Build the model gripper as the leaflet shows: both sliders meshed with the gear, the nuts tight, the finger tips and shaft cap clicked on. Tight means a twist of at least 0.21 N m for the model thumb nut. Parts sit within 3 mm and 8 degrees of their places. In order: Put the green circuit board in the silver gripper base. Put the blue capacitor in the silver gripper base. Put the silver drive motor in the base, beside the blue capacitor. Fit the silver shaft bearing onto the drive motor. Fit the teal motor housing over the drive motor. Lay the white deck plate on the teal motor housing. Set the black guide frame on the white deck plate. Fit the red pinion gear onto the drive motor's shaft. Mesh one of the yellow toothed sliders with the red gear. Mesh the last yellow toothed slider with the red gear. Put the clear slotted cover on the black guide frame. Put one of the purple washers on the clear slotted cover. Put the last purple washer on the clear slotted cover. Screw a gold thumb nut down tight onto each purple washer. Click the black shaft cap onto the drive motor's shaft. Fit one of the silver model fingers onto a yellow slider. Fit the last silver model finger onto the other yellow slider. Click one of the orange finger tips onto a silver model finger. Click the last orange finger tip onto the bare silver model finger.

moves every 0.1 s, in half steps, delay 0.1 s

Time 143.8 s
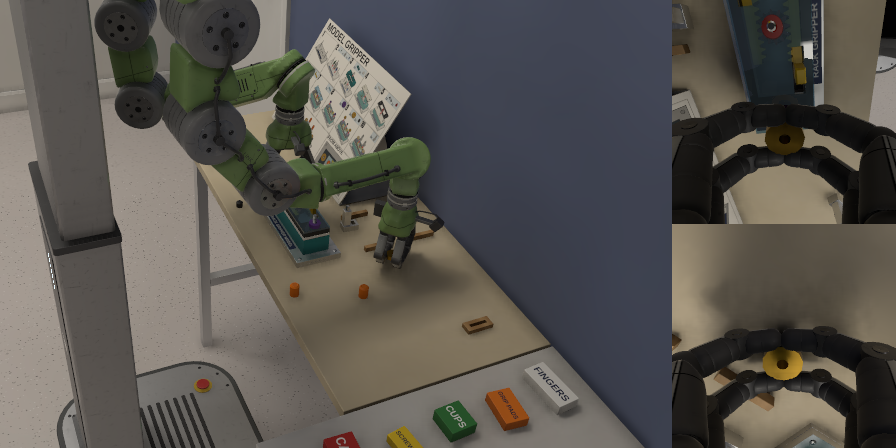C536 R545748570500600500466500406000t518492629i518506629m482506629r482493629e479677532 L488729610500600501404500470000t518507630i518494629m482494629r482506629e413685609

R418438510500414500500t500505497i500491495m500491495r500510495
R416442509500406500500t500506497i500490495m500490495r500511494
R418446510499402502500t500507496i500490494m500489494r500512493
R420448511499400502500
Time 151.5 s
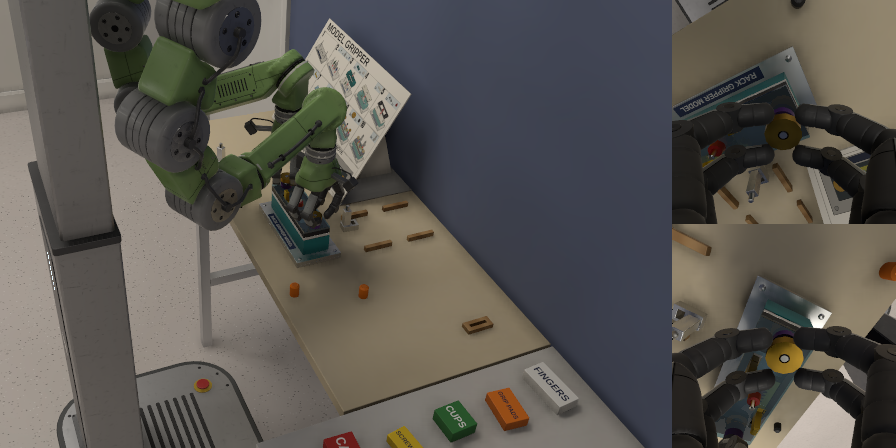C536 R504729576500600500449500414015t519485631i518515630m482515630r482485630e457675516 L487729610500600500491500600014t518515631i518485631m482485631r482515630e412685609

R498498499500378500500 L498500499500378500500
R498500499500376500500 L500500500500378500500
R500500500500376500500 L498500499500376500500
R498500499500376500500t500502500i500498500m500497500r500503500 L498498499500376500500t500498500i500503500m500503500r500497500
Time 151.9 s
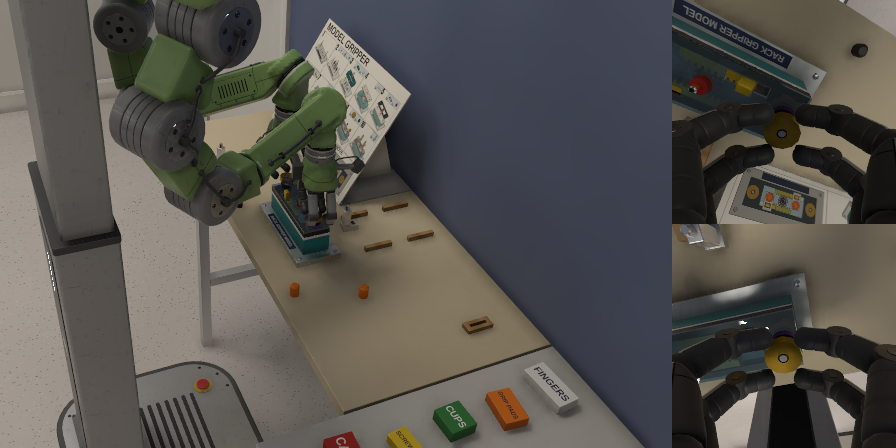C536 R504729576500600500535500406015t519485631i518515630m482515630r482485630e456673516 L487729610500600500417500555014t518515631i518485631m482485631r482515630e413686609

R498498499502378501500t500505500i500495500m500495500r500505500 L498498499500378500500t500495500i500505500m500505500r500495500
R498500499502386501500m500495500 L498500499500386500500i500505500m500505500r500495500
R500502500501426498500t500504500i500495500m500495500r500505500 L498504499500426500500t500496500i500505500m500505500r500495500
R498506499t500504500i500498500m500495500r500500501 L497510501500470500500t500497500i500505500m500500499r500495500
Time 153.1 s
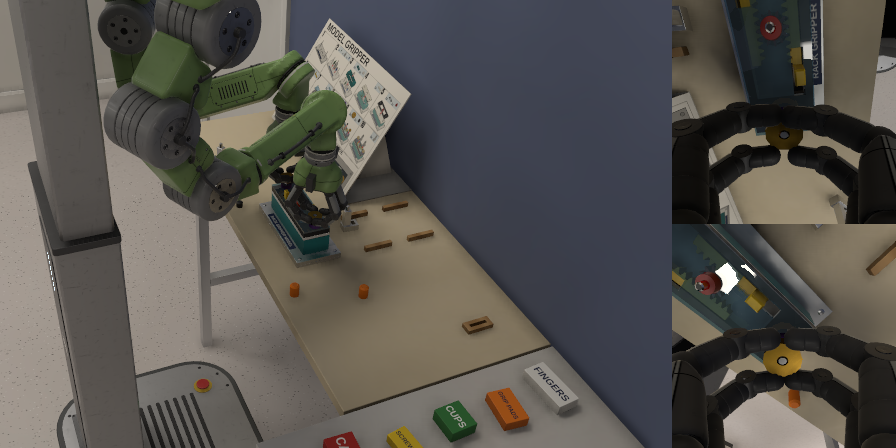C536 R504730576500600500593500463002t519491630i518508629m482507630r482492629e456670515 L488729610500600500403500475000t519504627i518491629m482490630r482511630e413686609

R498500499500618500500i500488494m500488493 L496506500499620502500
R500500500500622500500 L496506500500626500500
R500500500500624500500 L496506500500628500500
R500500500500624500500 L496506500500626500500
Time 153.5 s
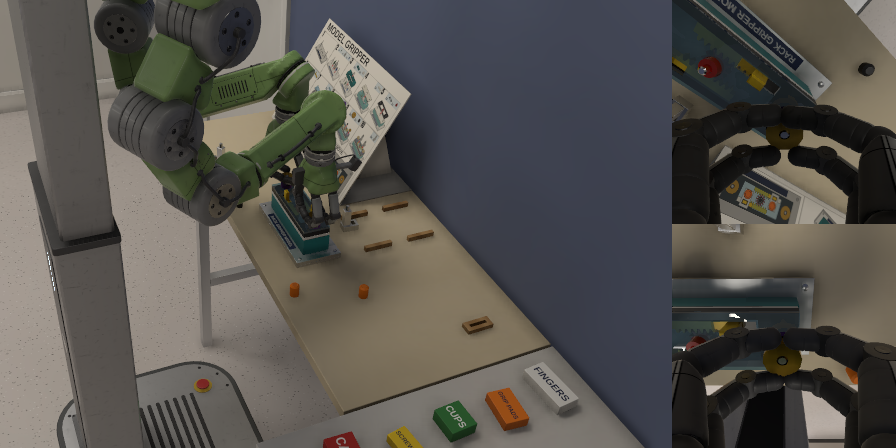C536 R504730576500600500534500406001t519491630i518508630m482507630r482492630e456672515 L488729610501600500417500555000t519504627i518492629m482490630r482511630e413686609

R500500500500624500500 L496506500499626502500
R500500500500624500500 L496506500499626502500
R502500501499624502500 L496506500499628502500
R502500501499624502500 L497506501500628500500
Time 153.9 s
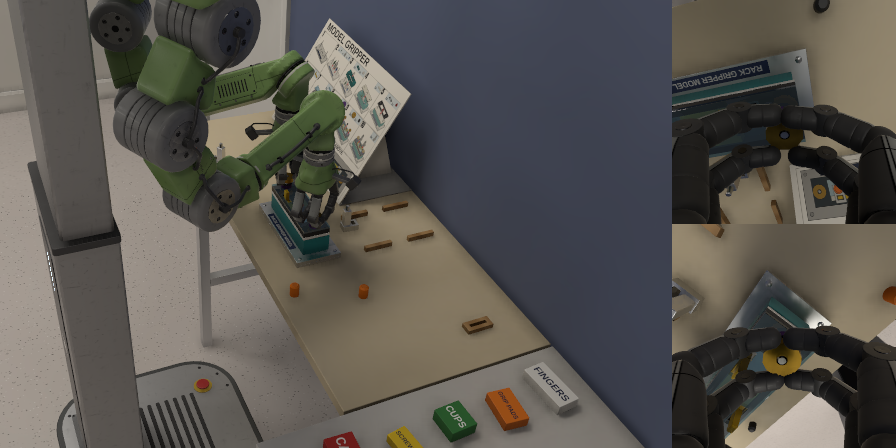C536 R503730576500600501447501415001t519491630i518508630m482507630r482492630e456675515 L487729610500600500491500600000t519504627i518492629m482490630r482511630e413685609

R502500501498624499500 L497506501502626501500
R503500499498624499500 L497506501502626501500
R503500499500624500500t499508495i500488493m500488492r500512493 L497506501499626502500
R503502499500624500500 L497506501499626502500
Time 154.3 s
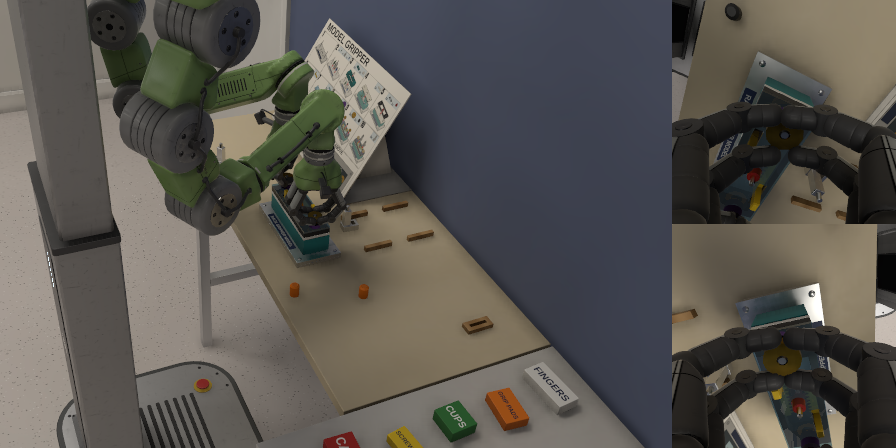C536 R503730576500600500401500488001t519491630i518508630m482507630r482492630e457678516 L487729610501600500572500569000t519504627i518492629m482490630r482511630e412684609

R501502498500624500500 L497506501502628501500
R502502496500624500500 L498506499502628501500
R502502496500624500500 L498506499502626501500
R501502498500624500500 L496506498500626500500
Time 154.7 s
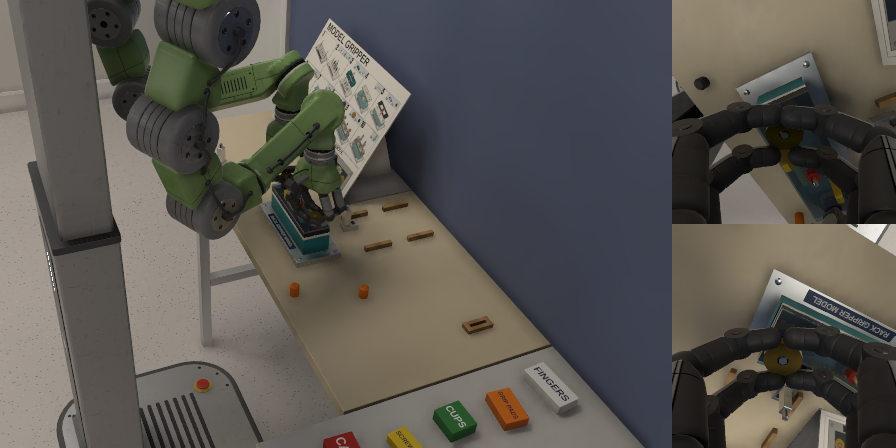C536 R503730576500600500429500570001t519491631i518508630m482508631r482493630e457680516 L487729610500600500599500487000t519504627i518492629m482490630r482511630e412682609

R501502498500624500500 L496506498502626501500
R499502497500624500500 L496506498502626501500
R499502497500622500500 L496506498502626501500
R499502497500622500500 L496506498500626500500t500499499
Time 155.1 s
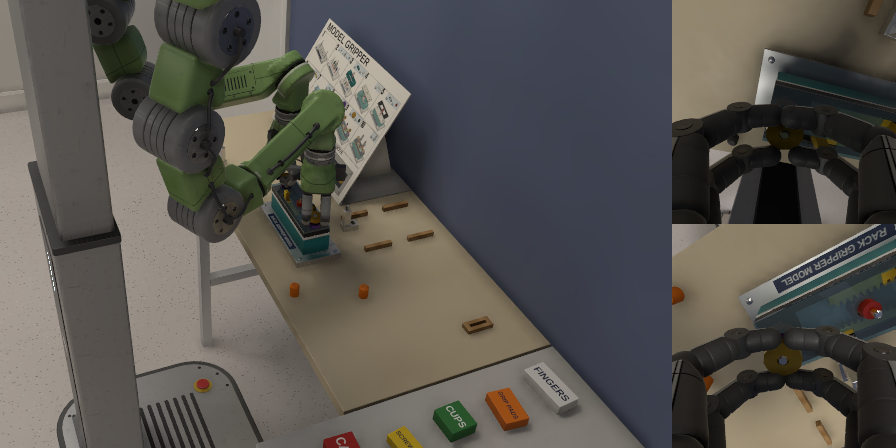C536 R504730576500600500510500599001t519491631i518508630m482508631r482493630e457682517 L488729610500600500552500415000t519504627i518492629m482491630r482512630e412681609

R499502497500624500500t500505496i500492495m500491494r500507495 L496506498500628500500t500502500i500507496m500507496r500490495
R499500497500616500500t500499499i500501499m500500498r500498499 L496506498502620501500t500507502i500499499m500500499r500498498
R499498497500574500500t500495500i500507500m500506500r500493500 L496504498502578501500t500509504i500494501m500495501r500503501
R499496497500528500500t500494501i500508501m500508501r500492501 L495500497t500509503i500493501m500494501r500504501
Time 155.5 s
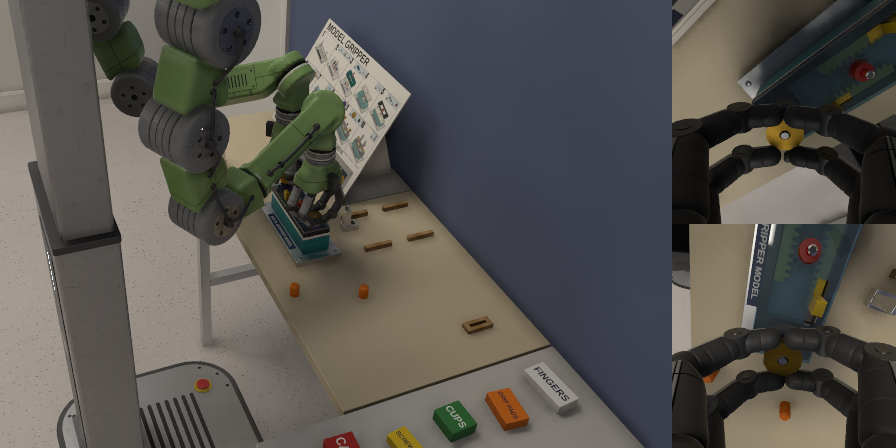C536 R504730576500600500581500559003t519490630i518508630m482508630r482492629e457684517 L488729610500600500470500404000t519508627i518492629m482490629r482512629e411678609

R498494499t500494501i500507501m500508501r500492501 L496498500t500508504i500492502m500494502
R498492499500492500500t500497500i500505501m500503500 L496496503500494500500i500492502m500494502
R497494501500450500500t499500500i500502500r500499500 L496496503500452500500t500500501i500493502
R497498501500404500500t500501500i500499500 L498498504500406500500t500499500i500494502
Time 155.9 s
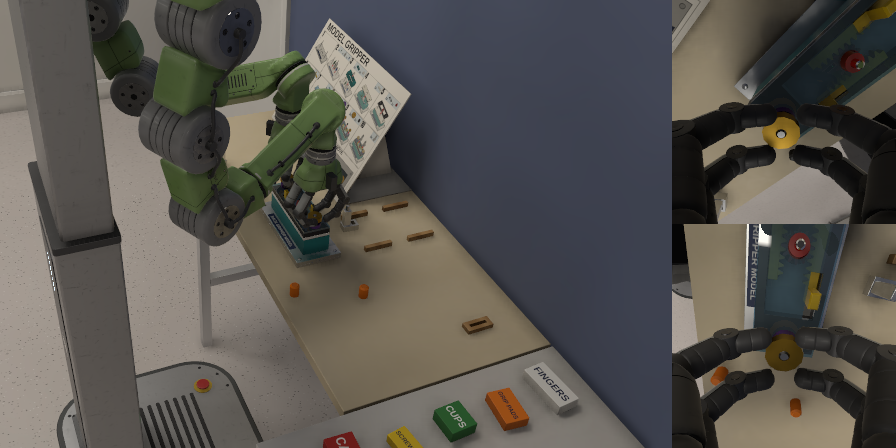C536 R504729575500600500580500559017t519484631i518517631m482515631r482484630e457684517 L487729610500600500471500404015t519516631i518485630m482485630r482515631e411678609

R497500501500382500500t500501500 L499500502501382498500i500500501m500501500
R498500499500378500500 L498500499500378500500i500502500
R500500500500376500500 L499498497500378500500i500503499
R499500497500376500500 L498498499500376500500r500499500
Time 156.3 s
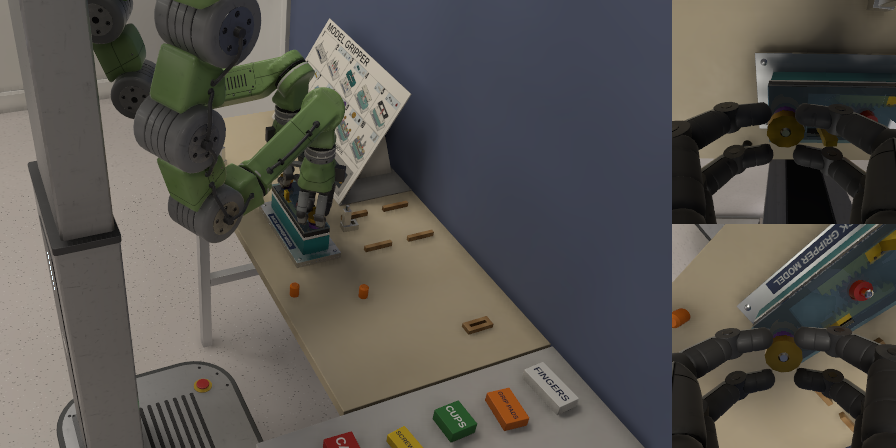C536 R504729576500600500509500600015t519485631i518515631m482515630r482485630e457682517 L487729610500600500552500414015t519515631i518483631m482484631r482516631e411680609

R498498499502376501500 L498500499500376500500
R498500499500378500500 L498500499500376500500
R498500499500378500500 L498498499500378500500
R498500499500376500500 L498500499500378500500
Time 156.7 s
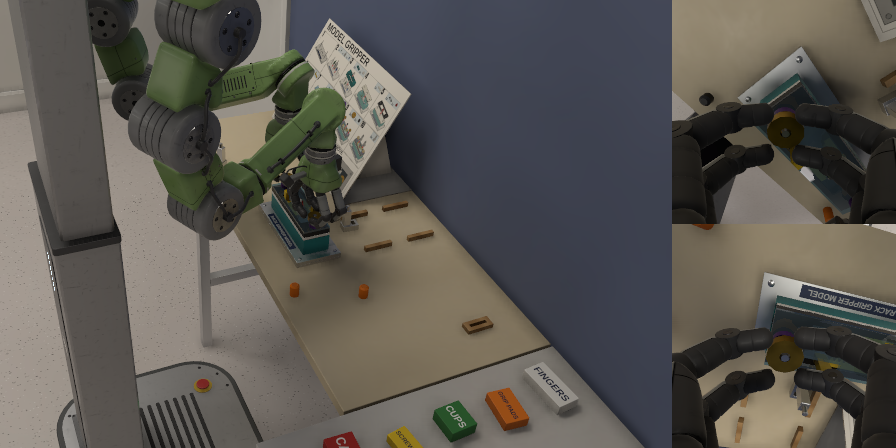C536 R504729576500600500428500569015t519485631i518515631m482515630r482485630e457681517 L487729610500600500599500487014t519515631i518485630m482485631r482515630e412682609

R500498500501376498500 L500500500500376500500
R498500499500376500500 L498500499500376500500
R498500499500378500500 L499498497500376500500
R498500499500378500500 L498500499500378500500
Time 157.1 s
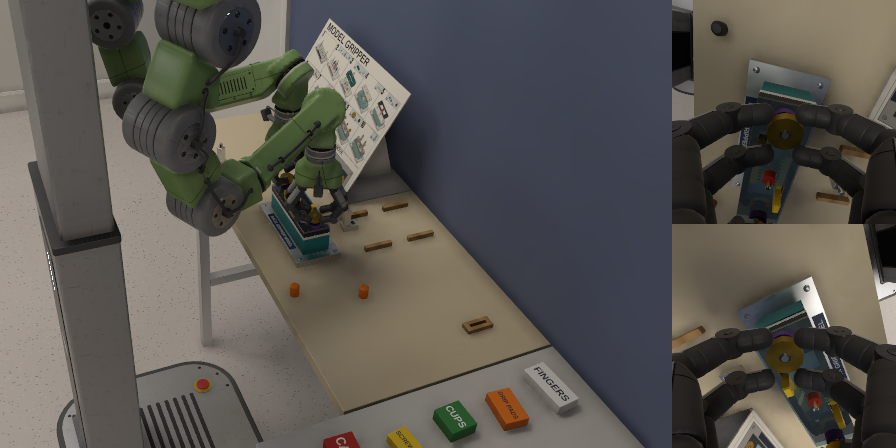C536 R504729576500600500401500486015t519485631i518515631m482515630r482485630e457678516 L487729610500600500572500569014t519515631i518485630m482485631r482515630e412683609

R498498499500376500500 L500500500500378500500
R498498499502376501500 L498500499499376502500
R498500499502376501500 L498500499499376502500
R499500497501376498500 L498500499500376500500
